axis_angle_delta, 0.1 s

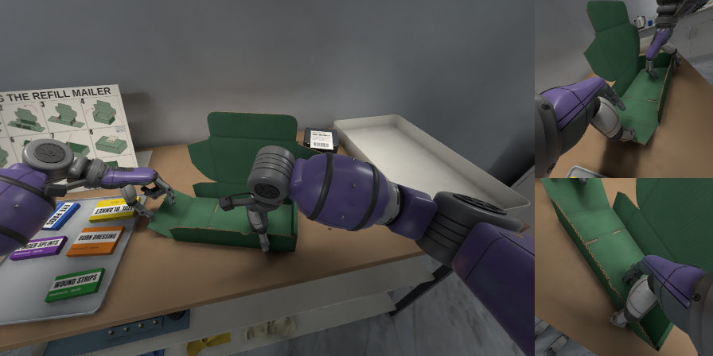R 450 -8 31, -34 -8 -94, 91 23 -35, 69, tips 15 5 124, 21 89 125, 4 89 125, -13 90 121. L 530 238 67, -16 -30 -94, -53 83 -18, 25, tips 15 -19 124, 15 -75 125, 6 -43 75, -10 -40 66. Base. Head -4 42. Camera 166 -6 474, 74 -5 -67, -7 -100 0

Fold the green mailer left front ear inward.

right position: -0.3 -0.1 -1.3; rotation: -0.43 0.90 0.00 2.4; gripper: 7.9; thumb: 0.0 0.0 0.0; index: 0.2 2.0 -0.3; middle: -0.1 0.1 0.1; ring: 0.0 -0.1 0.0
left position: -0.1 -0.1 -0.2; rotation: -0.17 0.35 0.92 10.3; thumb: 0.0 0.0 0.0; index: 0.0 0.0 0.0; middle: 0.0 0.0 0.0; ring: 0.0 0.0 0.0
base: 0.0 0.0 0.0
